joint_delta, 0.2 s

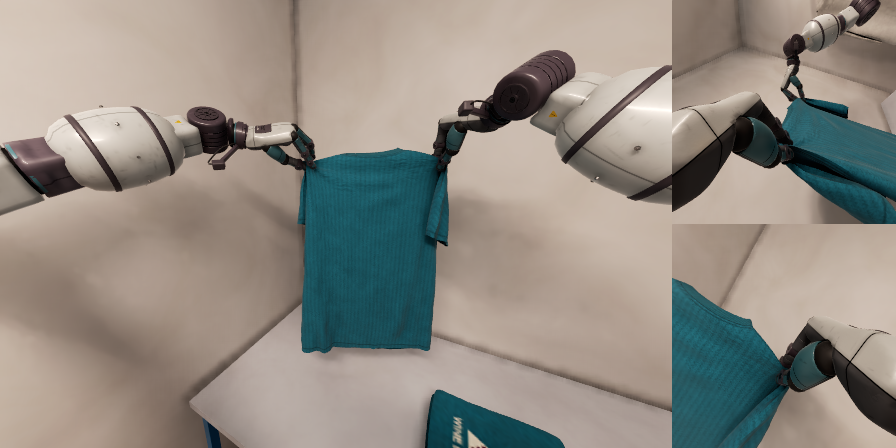R joints 111 34 -63 87 -118 62 -147, 832 -56 800, 52 22 -83, 76 33 56, 0, tips 21 48 154, 30 63 155, 4 59 153. L joints 143 64 -112 88 -18 40 92, 740 299 796, 72 -39 -57, 1 83 -55, 0, tips 24 -48 154, 31 -67 156, 6 -60 153. Torso joints 557. Base. Head 17 14. Camera 134 28 787, 93 29 -25, 30 -96 0

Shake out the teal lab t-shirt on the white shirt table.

R499501500499500499499500t505538482i499474488m503491495 L499503501505500495498500t502463483i497529486m501508495 B500500500
